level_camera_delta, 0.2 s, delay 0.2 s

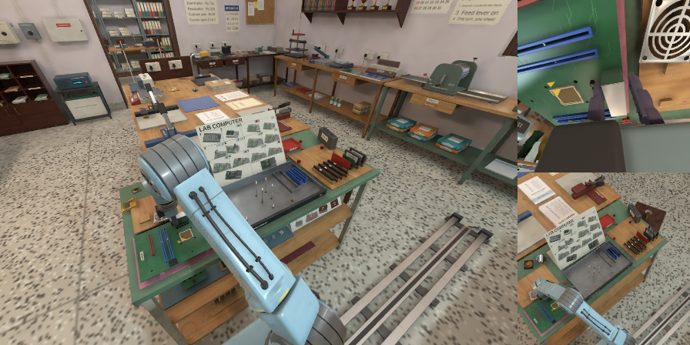R -317 621 495, 0 100 0, -51 0 86, 33. Base. Camera 666, 0 62 79, 100 0 0

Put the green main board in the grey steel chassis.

R500500500500500501467
